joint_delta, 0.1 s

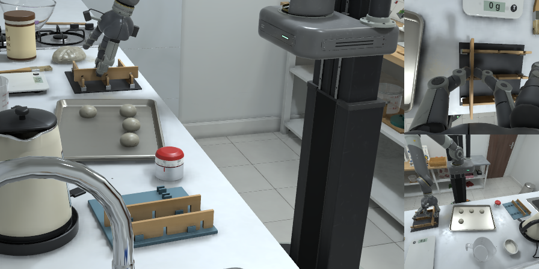R joints 64 44 34 115 113 -19 -55, 544 -311 67, 33 -12 -94, -10 -99 9, 1, tips 0 -12 176, 30 125 157, 0 12 177, -30 125 157. Torso joints 875. Camera 1006 1550 643, -36 -85 -38, -93 38 4

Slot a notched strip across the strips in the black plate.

R492504489499487508511499t500511495i500500500m500488495r500500500
